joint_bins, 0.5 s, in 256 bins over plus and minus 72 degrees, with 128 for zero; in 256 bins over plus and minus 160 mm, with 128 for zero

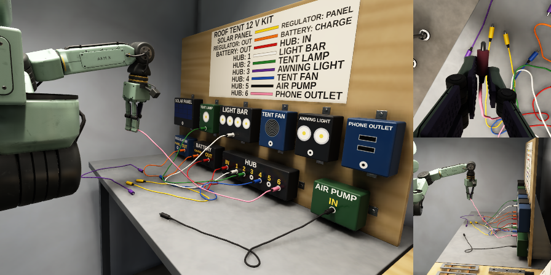R joints -101 112 75 91 -106 -106 -116, 528 413 233, -6 11 -99, 85 52 1, 12. Torso joints 617. Base. Camera 225 -441 350, 58 80 -16, 81 -58 5

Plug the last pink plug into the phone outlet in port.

136 127 109 150 118 121 134 0 129 128 128 128
